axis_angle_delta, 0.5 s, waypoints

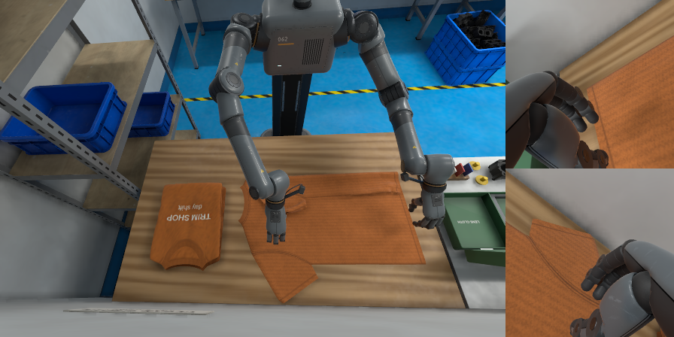R 739 -93 91, 1 0 -100, 100 -4 1, 35, tips 17 21 124, 26 73 125, 6 73 125, -15 73 121. L 682 412 83, 0 -1 -100, -99 -17 0, 33, tips 16 -22 124, 26 -72 125, 6 -72 125, -15 -72 121. Base. Camera 948 -117 957, -48 -8 -87, -2 100 -8

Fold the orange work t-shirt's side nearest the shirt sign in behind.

right position: 0.4 0.0 -0.4; rotation: -0.05 1.00 -0.03 0.4; gripper: 3.5; thumb: 0.0 0.0 0.0; index: 0.0 0.0 0.0; middle: 0.0 0.0 0.1; ring: 0.0 0.1 0.0
left position: 0.4 0.0 -0.4; rotation: 0.00 1.00 0.00 0.3; gripper: 3.3; thumb: 0.0 0.0 0.0; index: 0.0 0.0 0.0; middle: 0.0 0.0 0.0; ring: 0.0 0.1 0.0
base: 11.0 0.0 0.0
